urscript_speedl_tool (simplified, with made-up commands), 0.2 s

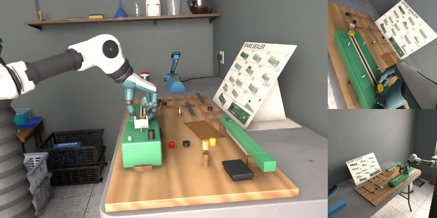R -74 227 746, 0 100 -1, 81 0 58, 24, tips 15 27 124, 23 66 125, 6 66 125, -10 40 65, -22 39 58. Base. Camera 315, -1 27 96, 100 5 0

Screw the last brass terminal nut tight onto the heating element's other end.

speedl(in_tool([0.000, -0.001, -0.002, 0.00, 0.01, -1.70]), a=5)
rq_move(190)
set_thumb([0.000, 0.000, 0.000])
set_index([0.000, 0.000, 0.000])
set_middle([0.000, 0.000, 0.000])
set_ring([0.000, 0.000, 0.000])
set_little([-0.001, 0.000, 0.009])
set_base([0.000, 0.000, 0.00])
